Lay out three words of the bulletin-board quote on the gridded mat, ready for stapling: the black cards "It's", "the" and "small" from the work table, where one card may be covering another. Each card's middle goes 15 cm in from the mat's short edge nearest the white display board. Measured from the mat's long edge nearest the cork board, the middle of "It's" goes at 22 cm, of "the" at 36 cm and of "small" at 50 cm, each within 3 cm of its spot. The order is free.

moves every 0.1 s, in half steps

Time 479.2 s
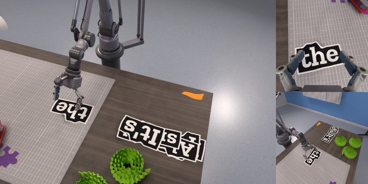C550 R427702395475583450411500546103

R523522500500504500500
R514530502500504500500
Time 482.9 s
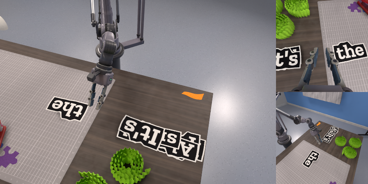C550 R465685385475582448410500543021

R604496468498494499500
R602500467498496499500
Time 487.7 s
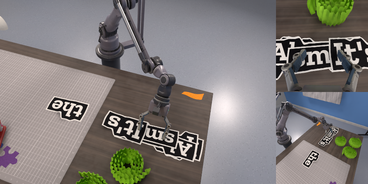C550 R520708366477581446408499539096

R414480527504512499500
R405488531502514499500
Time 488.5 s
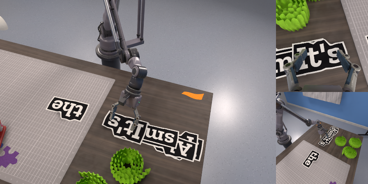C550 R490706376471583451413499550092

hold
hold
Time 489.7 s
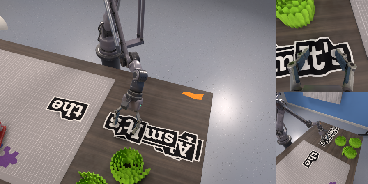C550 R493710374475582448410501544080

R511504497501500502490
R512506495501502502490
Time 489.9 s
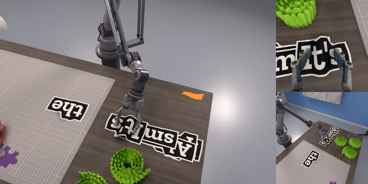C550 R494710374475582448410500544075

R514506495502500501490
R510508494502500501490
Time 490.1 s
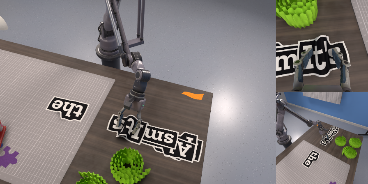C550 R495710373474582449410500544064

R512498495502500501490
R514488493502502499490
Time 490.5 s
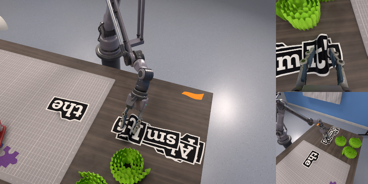C550 R498705372474582449411500545045

R499442487
R492438492
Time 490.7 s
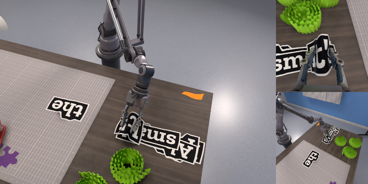C550 R498698370474582450411499545045

R481436495
R470434494
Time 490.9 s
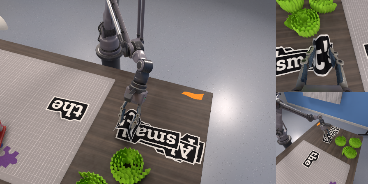C550 R495691370474583450411499545045

R472448495
R486476498
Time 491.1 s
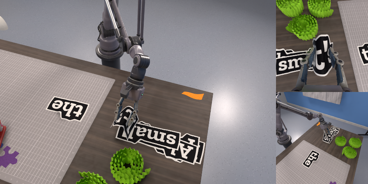C550 R493686369474582450411499545045

R498496499
hold
hold
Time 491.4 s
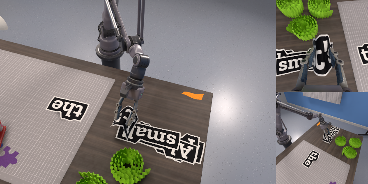C550 R493686369474582449411499545045

R496500499
R468498498
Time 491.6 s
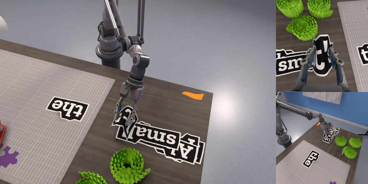C550 R492686369474582449410499545045

R436494493
R411494491
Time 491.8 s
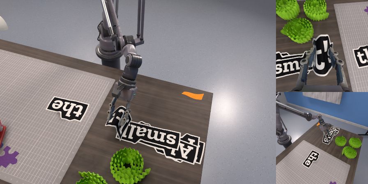C550 R483685368474582449411499545045

R399494490498500499500
R393496488
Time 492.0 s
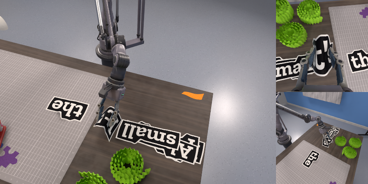C550 R472685367475582449411500545045

R393496490
R393498490
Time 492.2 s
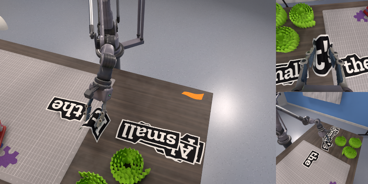C550 R460684366475582449410500545045

R395502489498500501500
R395506489
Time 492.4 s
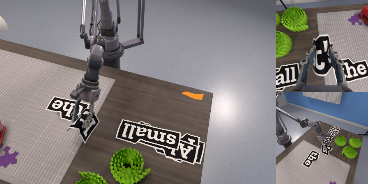C550 R448685364474581448410500544045

R395508489
R395512489
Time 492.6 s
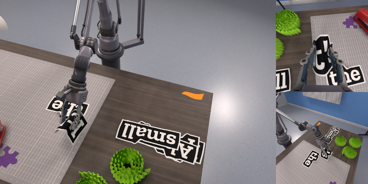C550 R437686363474581448410500544045

R397520489
R405532491
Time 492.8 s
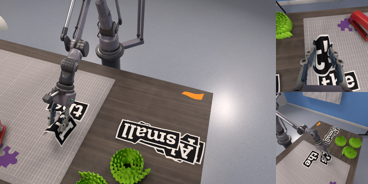C550 R425688361474581448410500544045

R419542495
R446544500
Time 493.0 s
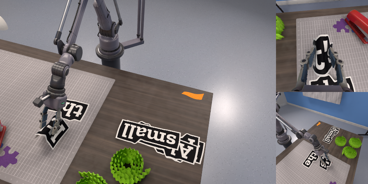C550 R417693361474581448410500544045

R474544503500500500525
R491536502
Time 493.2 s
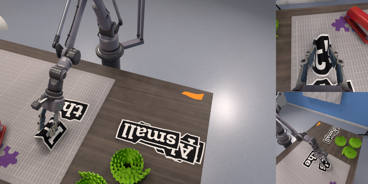C550 R415698361474581447410500544053

R498526499500500500540
R502520501500500500540
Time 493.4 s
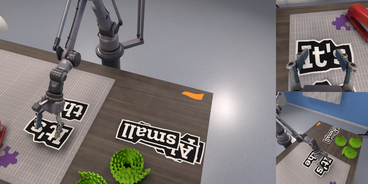C550 R415701361474581447410500544092

R502514501500500500521
R500508500
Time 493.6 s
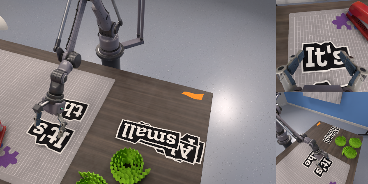C550 R415702361474581447410500544106

R500502500
hold
hold
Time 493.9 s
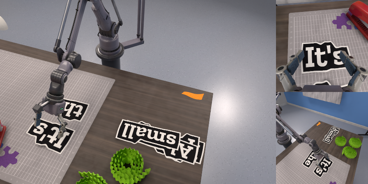C550 R415702361474581447410500544106

R513482499500500500487
R527462499500498500474
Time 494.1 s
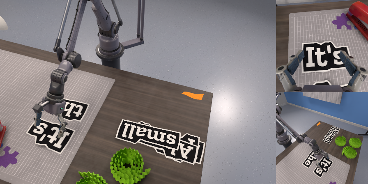C550 R416702361474581447410500544106

R552454497
R574454495499496502483
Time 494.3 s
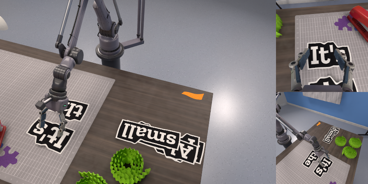C550 R422695361475581447410501543080

R593460494499494502500
R599468493500496500485
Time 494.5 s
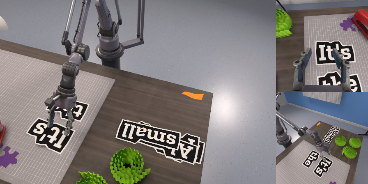C550 R432691361475581447409500541068

R601476494498496499500
R603482494498494499485
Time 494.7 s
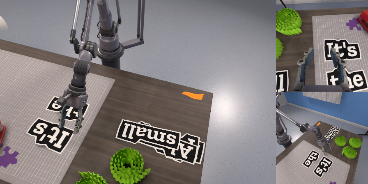C550 R443688360476581446409500540055

R605486495500494500500
R603490492500494500485
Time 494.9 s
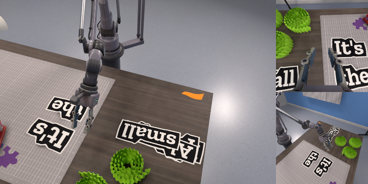C550 R454686360477581445408500538042

R603492492498494499500
R605496493498494499485
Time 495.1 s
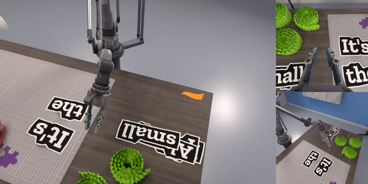C550 R463686359478581445407500537029

R605498493500494500500
R605500493500494500500
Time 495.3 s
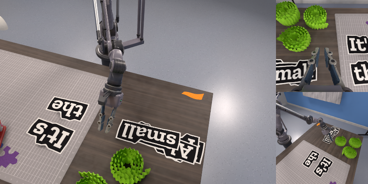C550 R477685358479580444406500534016

R605502493500494500500
R605504493498494499500
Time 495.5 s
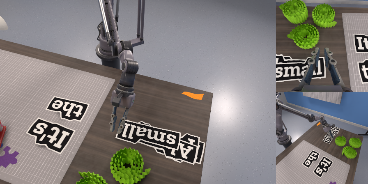C550 R489685358480580444405500532016

R605508493498494499500
R603510494500494500500
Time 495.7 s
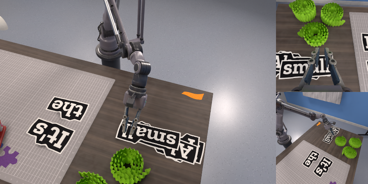C550 R501686357481580443405500530016

R603512492500494500500
R603516492499494498500
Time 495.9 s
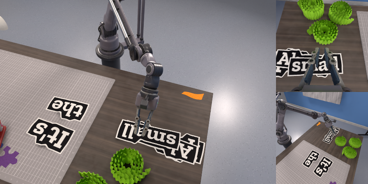C550 R512687356482580442404499528016

R603520492499494498500
R603524494500496500500
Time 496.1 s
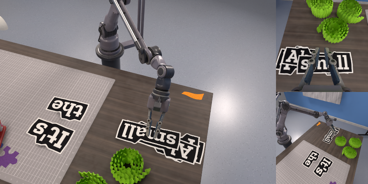C550 R523690356484580442404500526016

R601528494500496500500
R599534493
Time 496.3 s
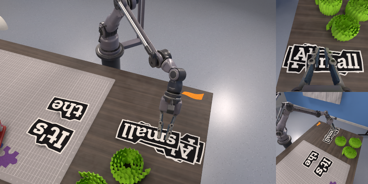C550 R535693355485580441403500525016

R586542494500498500500
R573546497
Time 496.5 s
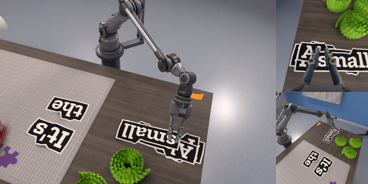C550 R544697355485580441403500525016

R549540496
R527530499
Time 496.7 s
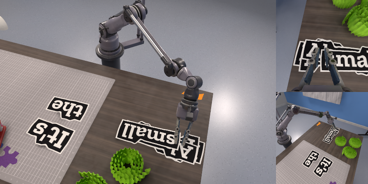C550 R550702354485580441403500525016

R511516499
hold
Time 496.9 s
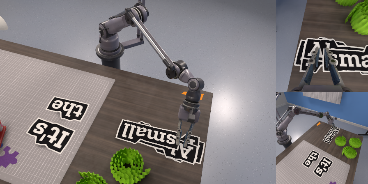C550 R552704354485580441403500524016

hold
hold
hold
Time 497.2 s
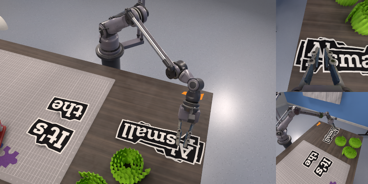C550 R552704354485580441403500524016

R500502500
R498514499499500502500
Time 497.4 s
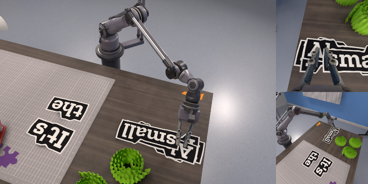C550 R552704354485580441403500524016

R496526501501502504500
R496530499501502504500
